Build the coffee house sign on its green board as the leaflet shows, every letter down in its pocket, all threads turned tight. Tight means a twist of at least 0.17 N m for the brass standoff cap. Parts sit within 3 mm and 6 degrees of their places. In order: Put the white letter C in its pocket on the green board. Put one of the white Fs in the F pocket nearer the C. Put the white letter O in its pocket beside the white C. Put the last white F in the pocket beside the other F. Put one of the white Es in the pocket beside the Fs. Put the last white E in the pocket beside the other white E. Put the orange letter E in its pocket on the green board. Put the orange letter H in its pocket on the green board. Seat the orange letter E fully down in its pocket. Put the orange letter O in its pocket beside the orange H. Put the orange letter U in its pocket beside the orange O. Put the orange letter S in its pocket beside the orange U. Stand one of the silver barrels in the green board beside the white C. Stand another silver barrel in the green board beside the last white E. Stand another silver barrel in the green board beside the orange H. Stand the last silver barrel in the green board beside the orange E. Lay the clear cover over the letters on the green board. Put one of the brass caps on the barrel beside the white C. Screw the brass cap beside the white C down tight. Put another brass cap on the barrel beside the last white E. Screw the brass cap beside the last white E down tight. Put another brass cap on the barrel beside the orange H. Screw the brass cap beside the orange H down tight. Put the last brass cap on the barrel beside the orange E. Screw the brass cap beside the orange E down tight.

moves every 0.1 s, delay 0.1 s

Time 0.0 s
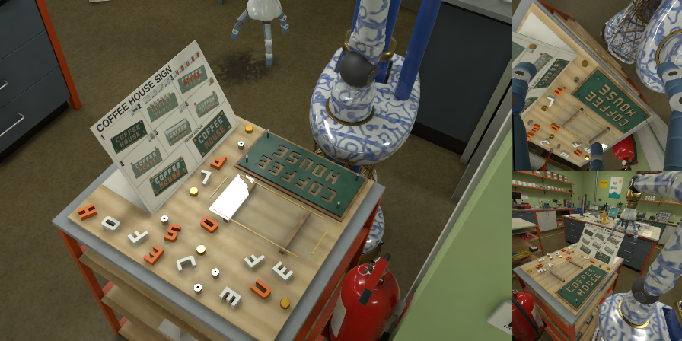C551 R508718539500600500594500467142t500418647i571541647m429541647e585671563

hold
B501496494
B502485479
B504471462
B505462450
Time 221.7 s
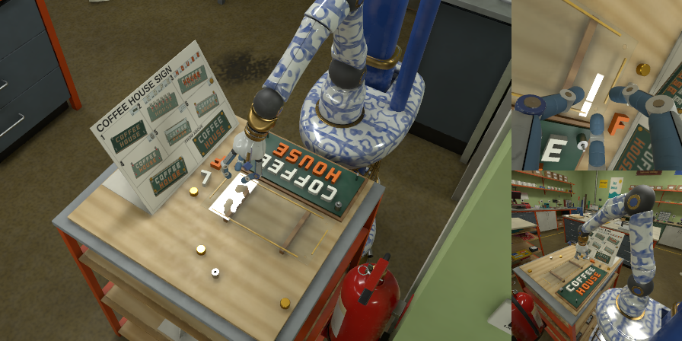C551 R490776467469594487420482558034t500475647i522513646m479513646e557674529

R487500442499486500500
R487500442499486500500
R487500442499485500500
R487500443498485500500
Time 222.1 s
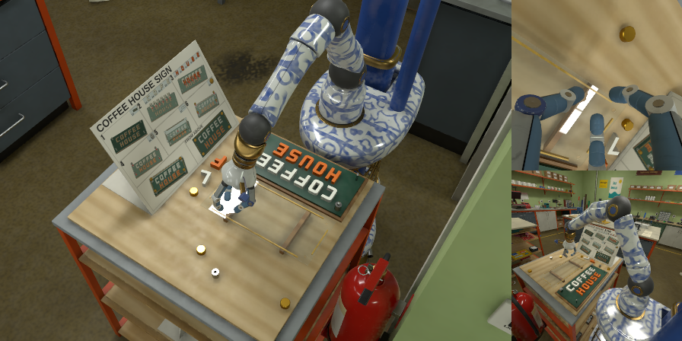C551 R485776441474595482410483539034t500475647i522513646m479513646e547683515

R486500443498486500500
R486500442498486501500
R487502442497486501500
R489508450497487501500
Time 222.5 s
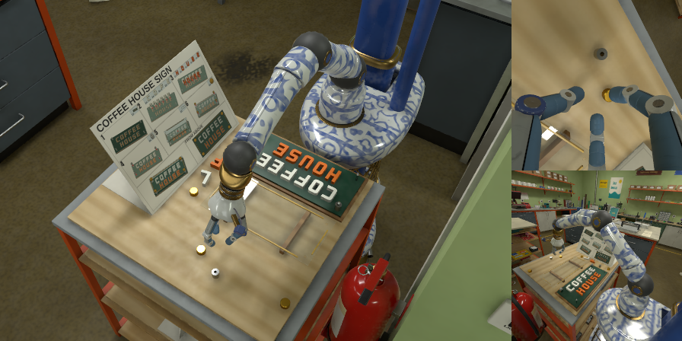C551 R480776416479595476403483519034t500475647i522513646m479513646e537697501

R490514461498490501500
R494518477498495501500
R497519491498498501500
R499511499
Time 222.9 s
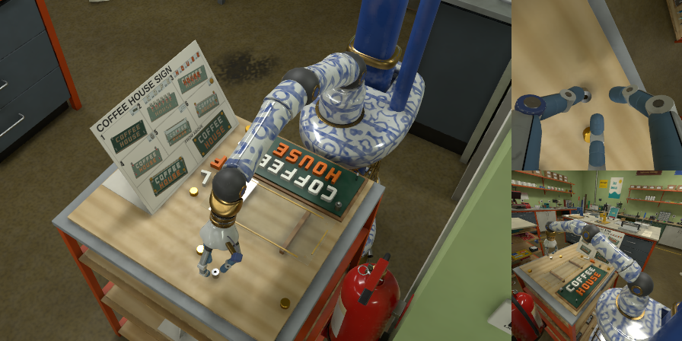C551 R477783402482594472402484508034t500475647i522513646m479513646e531715490

hold
hold
hold
hold
R499508501501500501500
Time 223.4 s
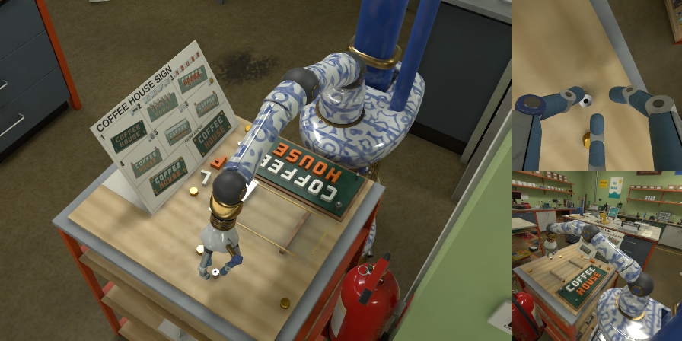C551 R477784402482594471402483508034t500475647i522513646m479513646e530715490

R499516501
R500516500
R500512500
R500507500
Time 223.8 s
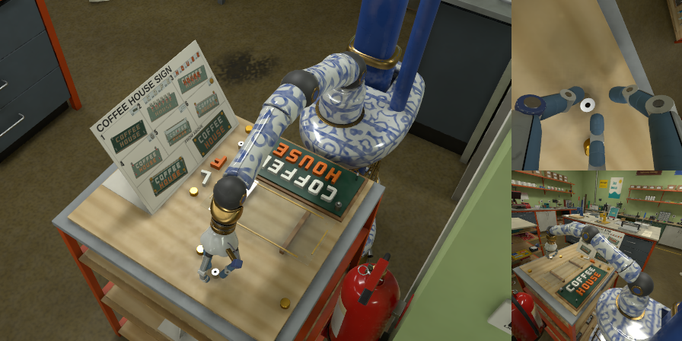C551 R477790402481594471402482507034t500475647i522513646m479513646e530716489

R500502500
hold
hold
Rt500510500m508495500
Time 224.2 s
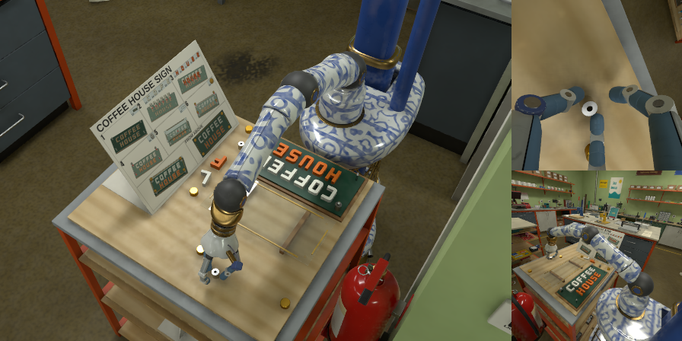C551 R477791402481594471402482507034t500475647i522513646m479513646e530717489

hold
hold
hold
Rt500504499m505496499
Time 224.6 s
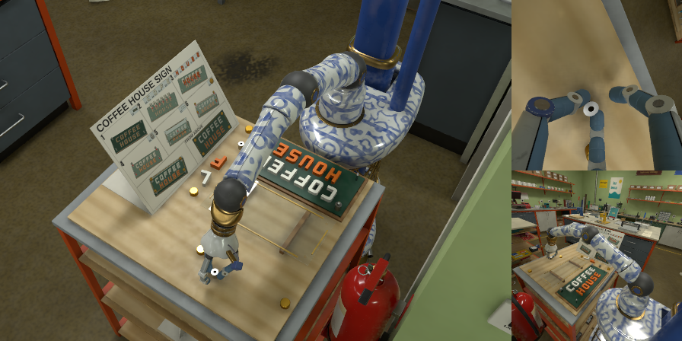C551 R477791402481594471402482507024t500483647i522513646m484510647e530717489

Rt500506498m507494498
Rt500507497m508493497
Rt500508497m509491496
Rt500508496m509490494
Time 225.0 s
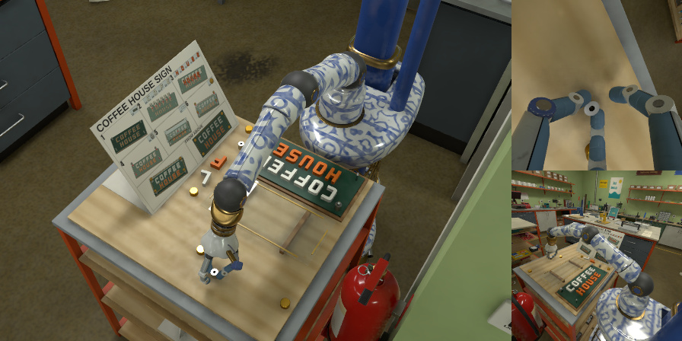C551 R477791402481594471402482507023t500484647i522513646m486510648e530717489

Rt500509496m509489493
hold
hold
R501491501
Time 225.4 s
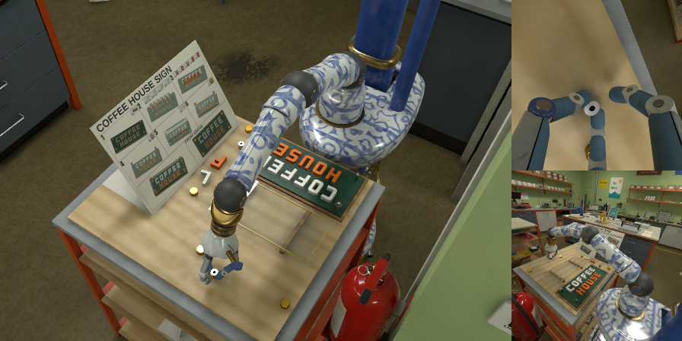C551 R477791402481594471402482507022t500484647i522513646m486509647e530717489

R505482504501498500500
R517480512503491500500
R529484521504485499500
R538488530505480499500
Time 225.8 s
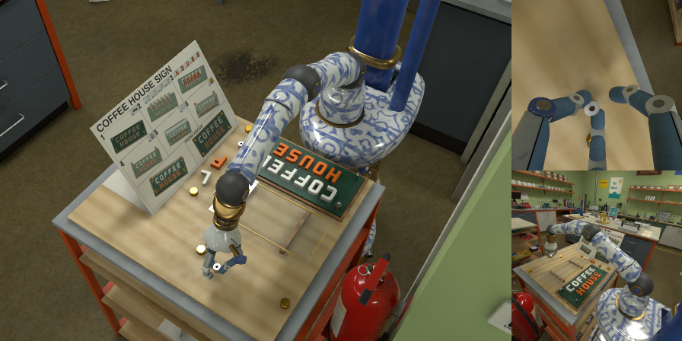C551 R480786404482594472402482501022t500484647i522513646m486509647e532711491

R544493534506477499500e509462531
R547496535506476499500
R547496535505475498500
R548496535504475498500
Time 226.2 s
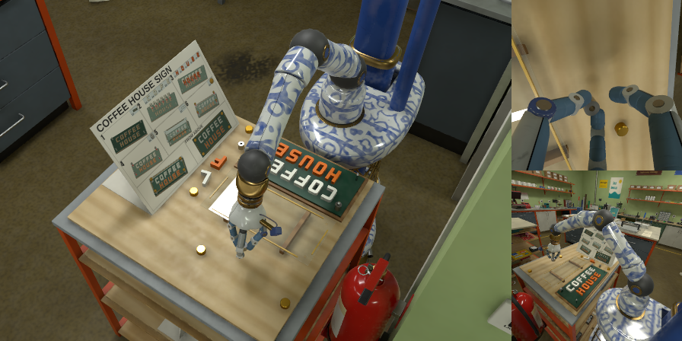C551 R498782418491596474406483469022t500484647i522513646m487509647e536695504

R547496535504475498500
R547497535504475497500
R546497535503475497500
R546496535502475497500
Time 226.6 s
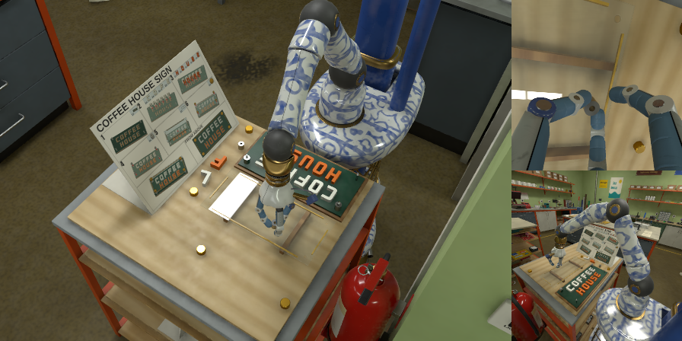C551 R519781433502597478424487436022t500484647i522513646m487509647e542684517

R547496535501475497500
R547497535501475496500
R546497535500475496500
R546496535499475496500
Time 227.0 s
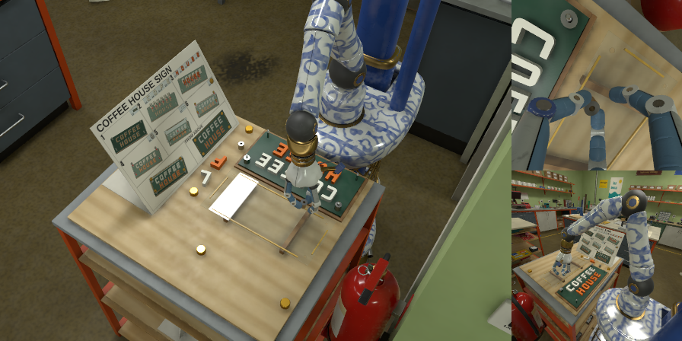C551 R539779449513597481453489413022t500484647i522513646m487509647e550676528

R546496535499475496500
R547497535498476496500
R546497534498476496500
R542497532497478496500
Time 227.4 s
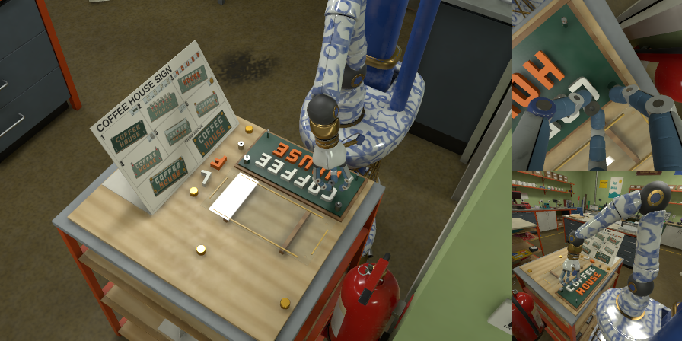C551 R559778464523596485487487402022t500484647i522513646m487509647e563671539

R536499527497481496500
R527502520498485496500
R518504514499490497500
R508503506499495498500
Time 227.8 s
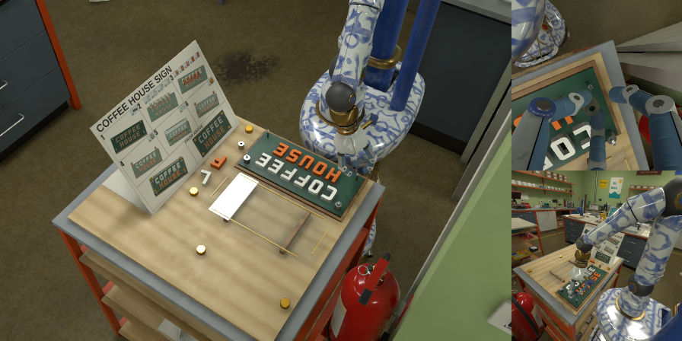C551 R575777476531594488514483403022t500484647i522513646m487509647e577670546

hold
R500500500
hold
hold
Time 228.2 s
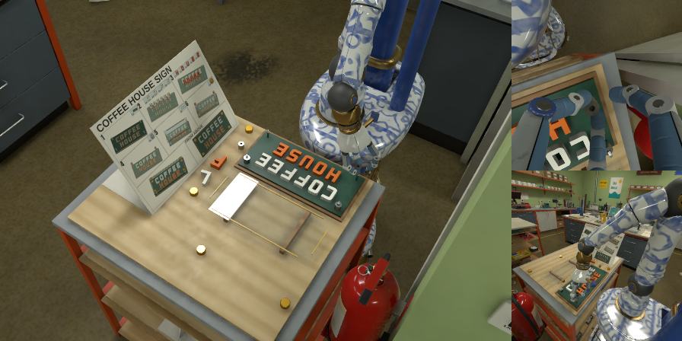C551 R578778478533594489518482403022t500484647i522513646m487509647e578670547

R502500497
R503499495
R502499497
hold
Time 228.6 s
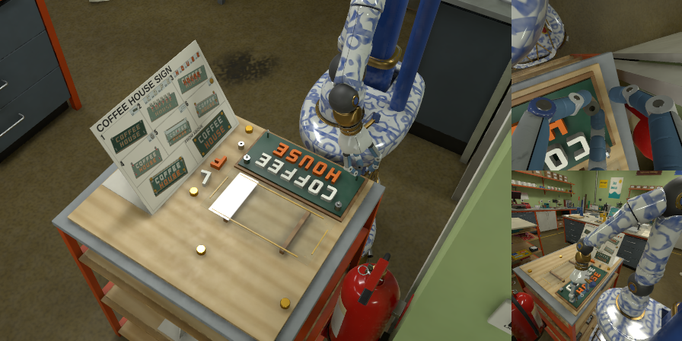C551 R578778477533594489518482403022t500484647i522513646m487509647e577670546

R501500500
hold
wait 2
R500500500
R500502500
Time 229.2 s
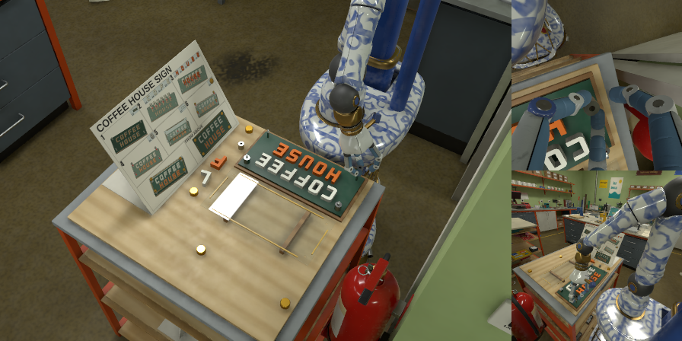C551 R579778477533594489518482403022t500484647i522513646m487509647e577670546

R500504500
R500505500
R500505500
R500505500
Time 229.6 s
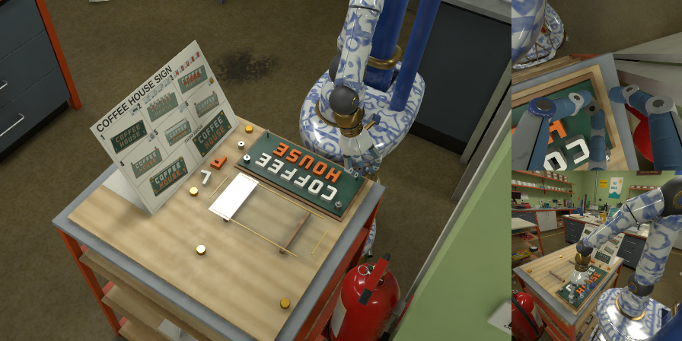C551 R579780477533594489518482403022t500484647i522513646m487509647e575670545

R500505500
R500505500
R500505500
R500505501
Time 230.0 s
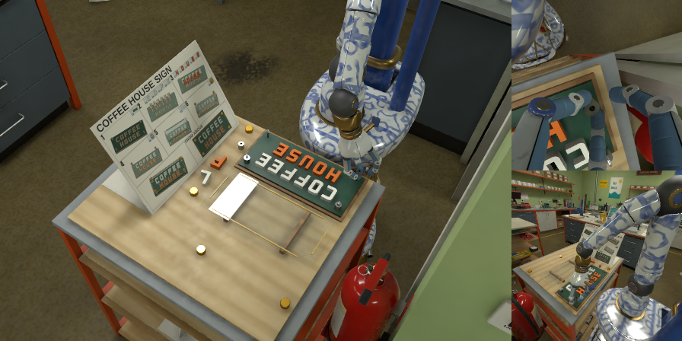C551 R579782477533594489518482403022t500484647i522513646m486509647e573670544

R500505500
R500505500
R500505500
R500505500
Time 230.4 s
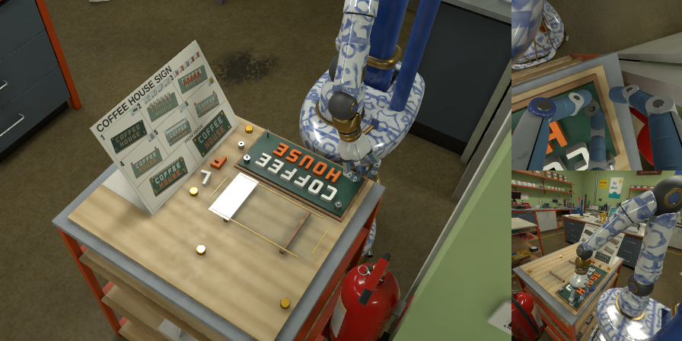C551 R579784477533594489518482403022t500484647i522513646m486509647e571670542

R500505500
R500505500
R500504500
R501503500
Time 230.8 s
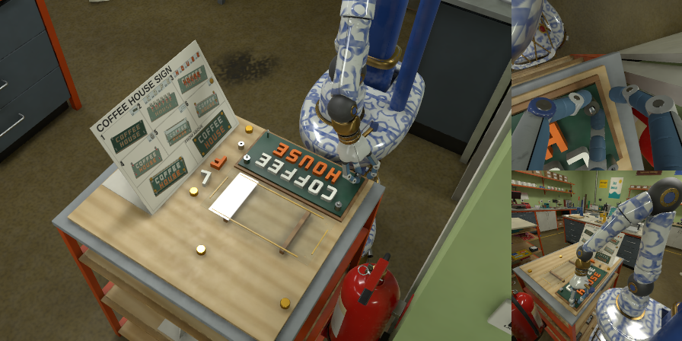C551 R579787477533594489518482403022t500484647i522513646m486509647e568671541

hold
R500500500
hold
Rt500501500m500499500
Rt500501500
Rt500499500m500500499
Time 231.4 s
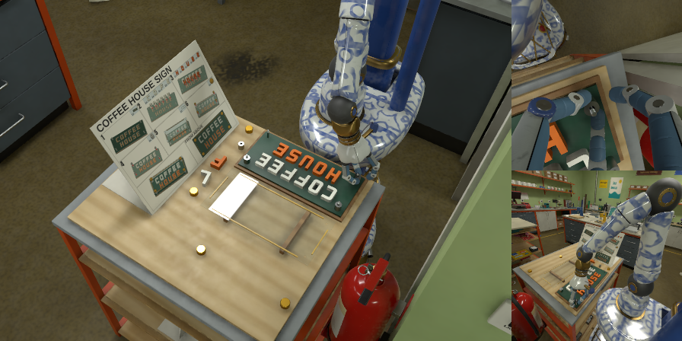C551 R579788477533594489518482403023t500484647i522513646m485510647e568671540

R500499500i501501500m500500499
Rt500498499i502501500m499500499
Rt500498499i503502500m498501500
Rt500493499i505503500m494503500
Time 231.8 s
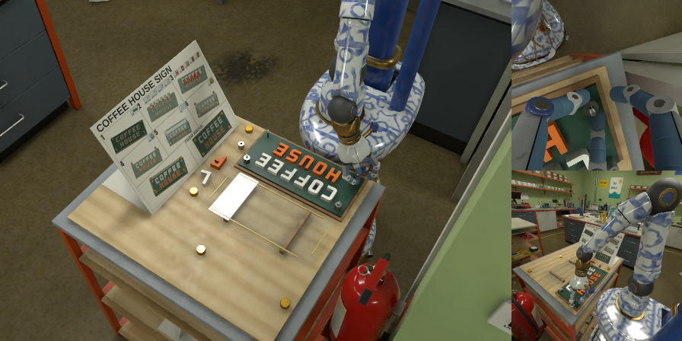C551 R579787476533594489518482403027t500482647i523513646m484511647e568671540

R500499500i503502500m494502500
R500497500i501500500m496501500
R498490501i498499500
R493483503500501500500i497498500
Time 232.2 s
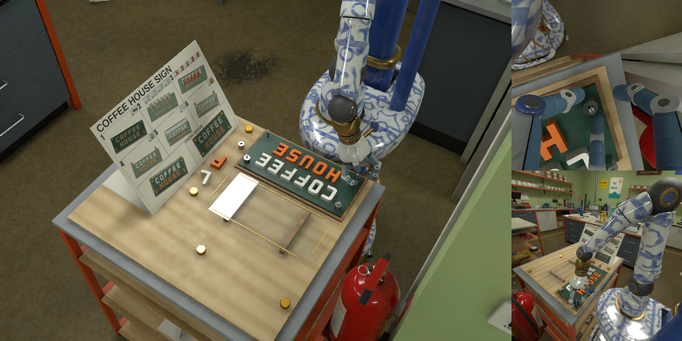C551 R579786477533594489518482403037t500475646i526515646m479513647e568671541

R479484508500504500500i496498500
R464490514501506500500i497498500
R453496518501508500500
R447499520501510501500
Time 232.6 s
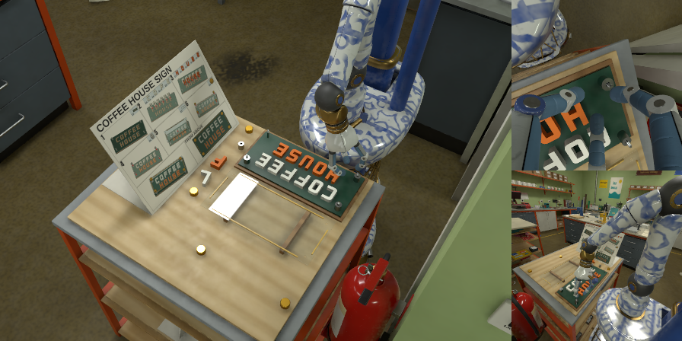C551 R567780481532594486512482402034t500475646i522513646m479513647e575670546

R446501521501510501500
R445501521501509501500
R445501521501510501500
R445502522501510501500
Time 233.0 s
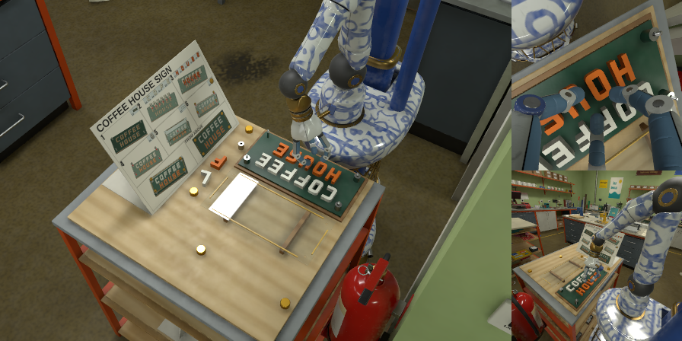C551 R543781489530594482497482402034t500475646i522512646m479512647e570670546

R445502522501510501500
R444501521501510501500
R444501521501510501500e468506505
R446502521501509501500
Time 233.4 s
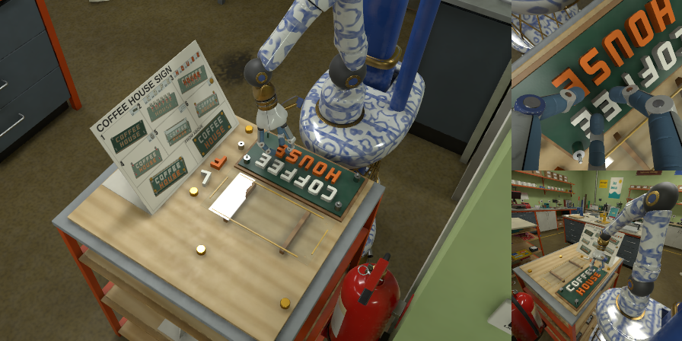C551 R519781499527594479482483403034t500475646i522512646m479512647e558671545

R449502519500509501500
R456503516500508500500
R468506512500506500500
R480509508500504501500
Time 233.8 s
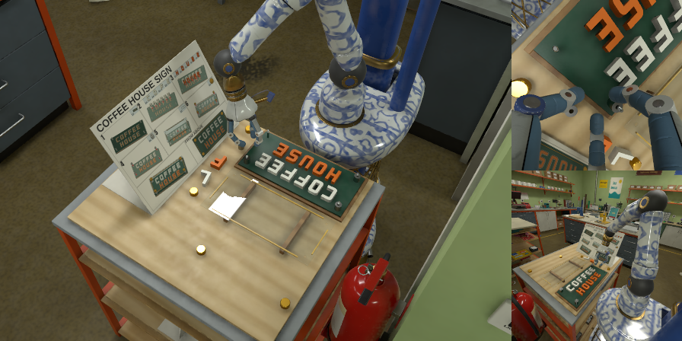C551 R498782506525594475471483406034t500475646i522512646m479512647e545675548

R490506504
hold
hold
hold
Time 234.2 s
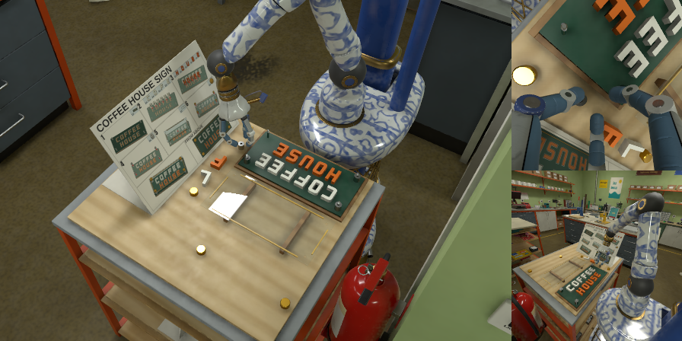C551 R494784508523594475469483407034t500475646i522512646m479512647e540677548

R500509503
R499516506
R499517505500501500500
R500513502
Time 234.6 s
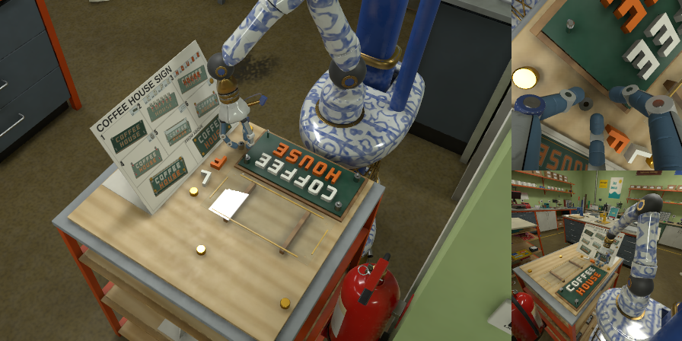C551 R494789509523594475468483407034t500475646i522512646m479512647e538677548

R501507500
R500502500
R500500500
hold
Rt500508500m508495499
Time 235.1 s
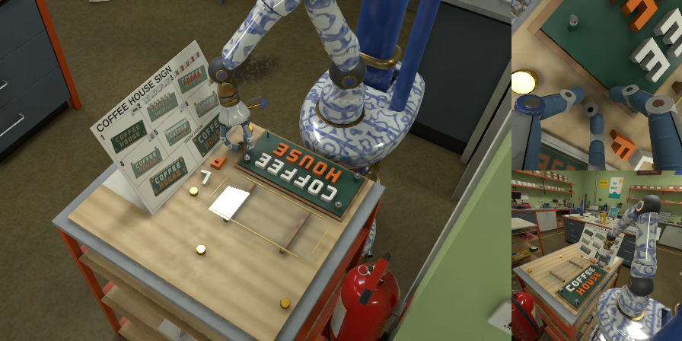C551 R494791509523594475468483407034t500475646i522512646m479512647e536678548

Rt500510500
Rt500508500m507496500
Rt500505500
Rt500506499m506496499
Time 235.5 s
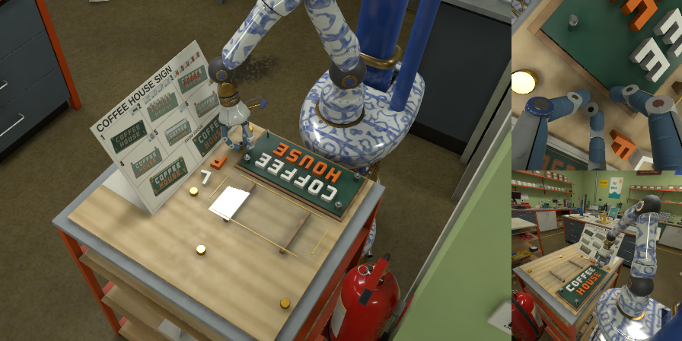C551 R494791509523594475468483407025t500482647i522512646m484510647e536678548

Rt500507499m507493498
Rt500508498m509491496
Rt500508497m509489494
Rt500508495m509487492
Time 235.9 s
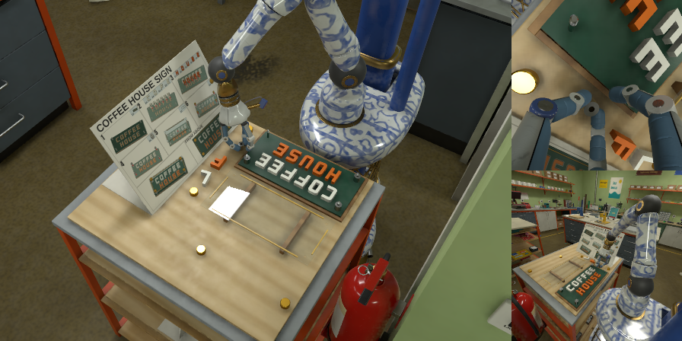C551 R494791509523594475468483407023t500484648i522512646m486510648e536678548

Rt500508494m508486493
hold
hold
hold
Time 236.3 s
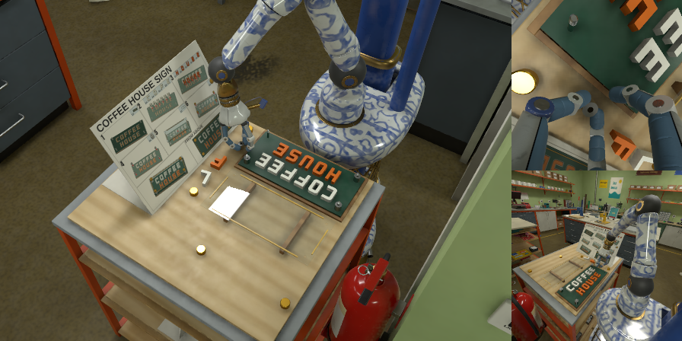C551 R494791509523594475468483407023t500483646i522512646m486508647e536678548

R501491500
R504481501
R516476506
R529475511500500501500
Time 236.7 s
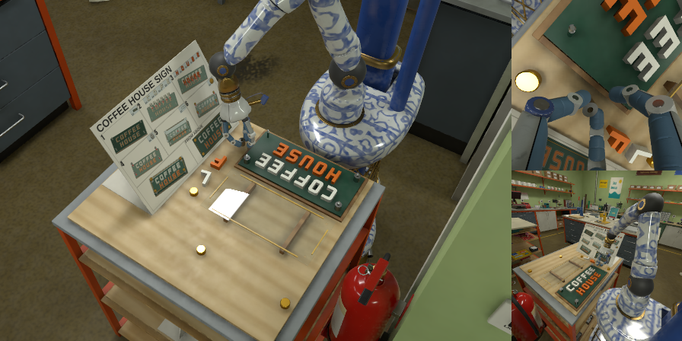C551 R495786510523594475468483407020t500485646i522512646m487506647e539677549

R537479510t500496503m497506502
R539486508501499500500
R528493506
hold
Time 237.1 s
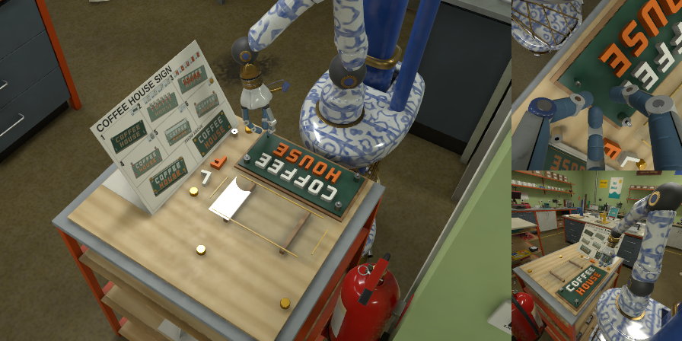C551 R510778514521595475468483407019t500486646i522512646m488506646e559671549

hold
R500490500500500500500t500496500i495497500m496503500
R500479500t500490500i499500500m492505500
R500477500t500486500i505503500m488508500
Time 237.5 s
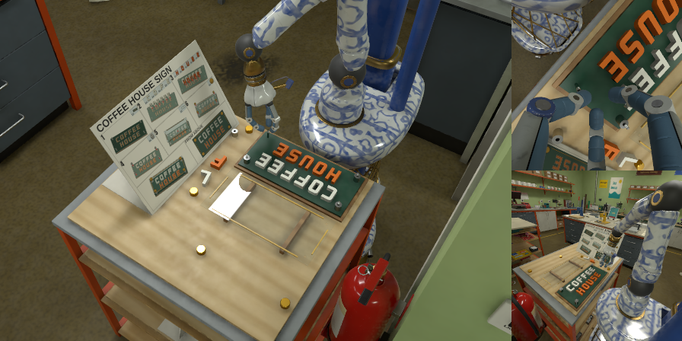C551 R512775515521595475468483407022t500483647i520511647m485508646e563671549

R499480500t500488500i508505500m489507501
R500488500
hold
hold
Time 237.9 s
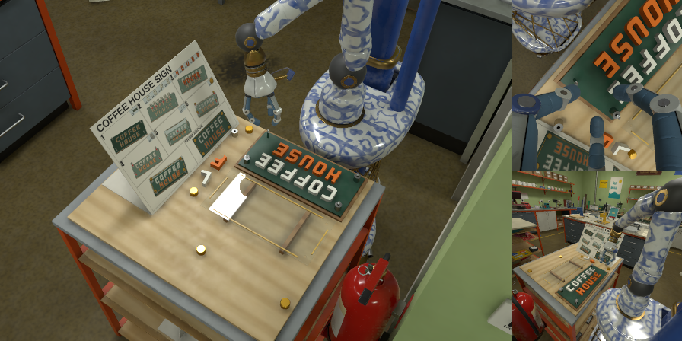C551 R512768515521595475468483407045t500469647i526516646m474515647e568670549

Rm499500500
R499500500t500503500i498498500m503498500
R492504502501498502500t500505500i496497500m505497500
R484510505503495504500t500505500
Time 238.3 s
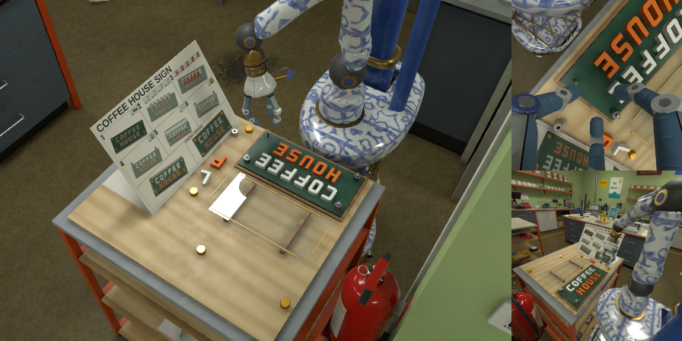C551 R511768515521595476469483407044t500470647i526515647m474515647e568670549

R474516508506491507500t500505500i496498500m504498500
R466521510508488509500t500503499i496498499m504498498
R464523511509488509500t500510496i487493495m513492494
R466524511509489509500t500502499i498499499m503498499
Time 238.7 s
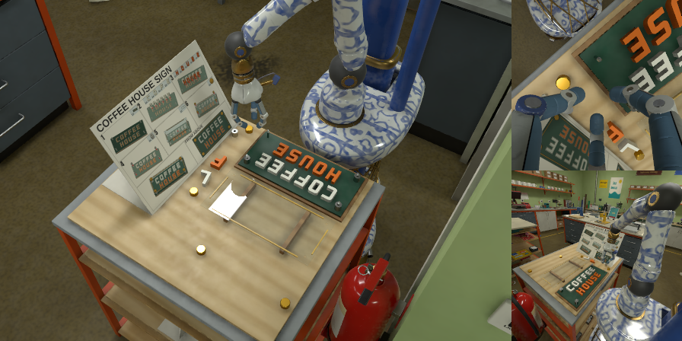C551 R499776519514598487484489402031t500476646i521512646m480512646e558671549

R475521508507491507500t500506498i493496497m507496497
R485515505504495505500t500495502i505503503m494504503
R493508502502498503500t500496502
hold
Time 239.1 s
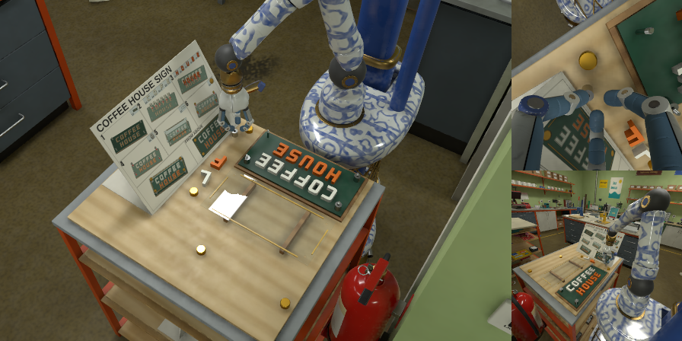C551 R489784522507600496495496400024t500479645i517510645m484509645e547674548

hold
hold
R501508501
R502517502
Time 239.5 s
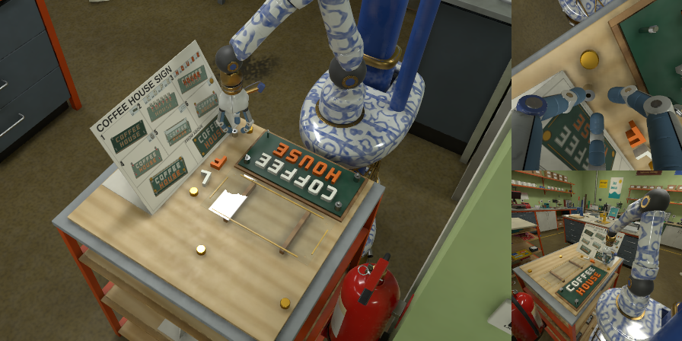C551 R489785522506600497496497400031t500477646i520512647m480512646e547674548

R501517502
R501513501
R500506500
hold
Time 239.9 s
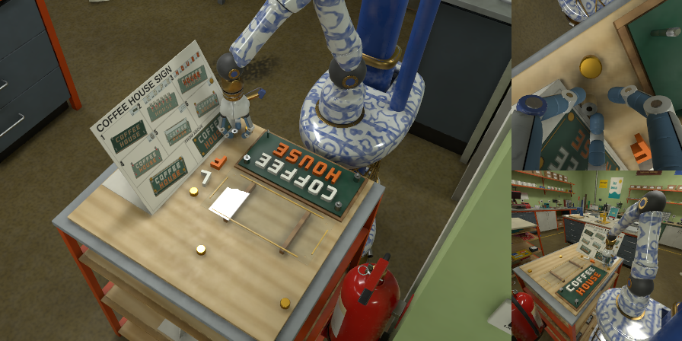C551 R489792523506600497496497400031t500477646i520512647m480512646e543675548

R500500500
hold
Rt500506500m505497500
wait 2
Rt500502500
